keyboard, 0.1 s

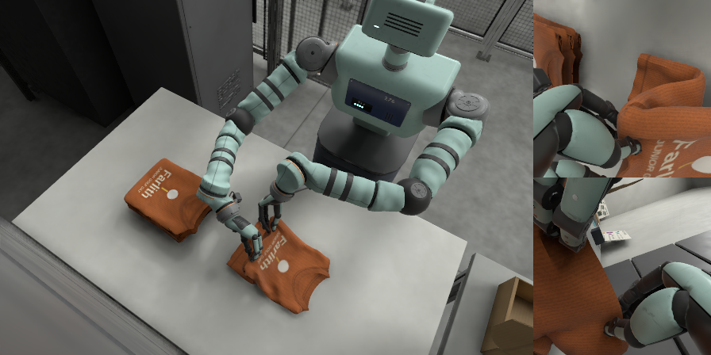R -20 918 334, 15 77 -62, 74 -50 -45, 1, tips 11 32 104, 16 47 104, 3 44 106. L 28 919 414, 5 72 -70, 74 -49 -46, 0, tips 14 -34 104, 17 -48 104, 3 -40 106. Base. Camera 1028, 2 85 53, 100 -2 0

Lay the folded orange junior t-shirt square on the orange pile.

R> d2 s1 x1 L> d2 s1 B 0 -5 0.0
